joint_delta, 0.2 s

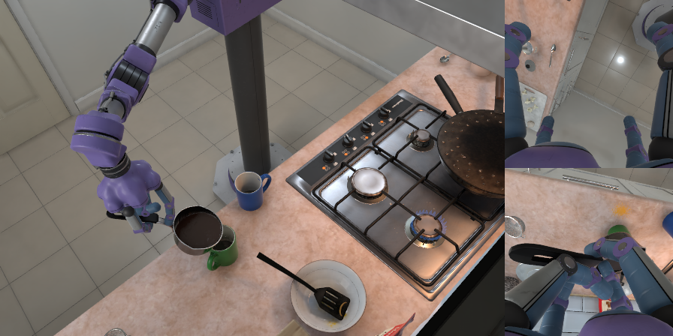R joints 48 63 60 108 -145 -21, 529 -787 225, 16 2 -99, 61 78 12, 0, tips 0 29 129, 10 -6 173, 0 37 187, -10 -6 174. L joints 44 105 132 -97 120 -114, 345 358 420, 28 -10 -95, -44 -90 -3, 195, tips 0 110 179, 110 0 179, 0 -110 179, -110 0 179. Camera 1105 -930 1061, -48 39 -79, 70 71 -8

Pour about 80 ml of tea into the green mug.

R497504503503507497500t500498503i489506493m500496499r509506494 L501497500497504499500
